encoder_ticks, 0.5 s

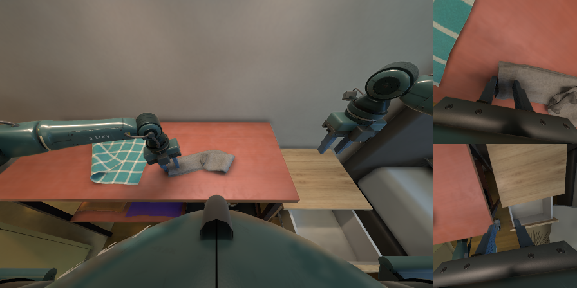R joints 92 74 -88 113 92 -94 39, 398 -350 931, 0 0 -100, -1 -100 0, 40. L joints 82 47 -100 108 -101 72 -97, 427 175 794, 3 -7 -100, 33 -94 8, 34. Torso joints 338. Base. Head 0 47. Camera 108 0 1266, 68 0 -73, 0 -100 0
3097,2892,1051,3334,3099,980,2495,40,2976,2580,905,3281,903,2866,939,34,338,0,0,2048,2048,2584

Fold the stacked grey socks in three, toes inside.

3097,2891,1051,3332,3099,979,2495,40,2972,2556,906,3264,903,2869,951,10,338,0,0,2048,2048,2584
